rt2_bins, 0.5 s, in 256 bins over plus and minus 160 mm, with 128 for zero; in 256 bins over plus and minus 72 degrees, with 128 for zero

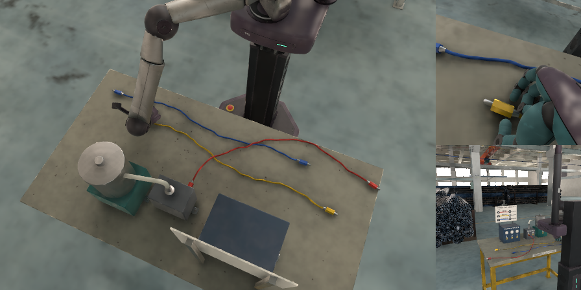R 434 -361 2, 6 -41 -91, -99 8 -10, 16, tips 17 26 107, 17 69 107, 6 43 74, -10 40 66, -21 39 59. Base. Camera 904 217 1209, -37 -19 -91, -40 91 -3

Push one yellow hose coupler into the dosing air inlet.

0 128 128 128 127 128 128 231 129 132 128 128 124 128 128 128 128 128 128 128 128 128 128 128 128 128
